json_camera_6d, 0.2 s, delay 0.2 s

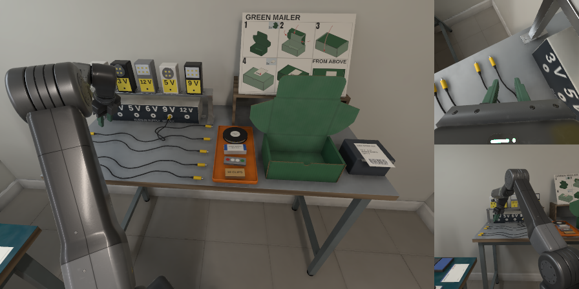R -462 -98 870, -38 59 71, 43 -57 70, 34. Base. Head -47 39. Camera 536, 0 -78 -63
{"arm": {"position": [-0.462, -0.098, 0.870], "rotation": [-0.819, -0.572, 0.043, 0.433, -0.568, 0.700], "gripper": 0.034}, "base": [0.000, 0.000, 0.000], "head": [-0.816, 0.676]}

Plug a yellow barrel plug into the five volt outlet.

{"arm": {"position": [-0.529, -0.089, 0.869], "rotation": [-0.901, -0.391, -0.190, 0.108, -0.624, 0.774], "gripper": 0.034}, "base": [0.000, 0.000, 0.000], "head": [-0.816, 0.676]}
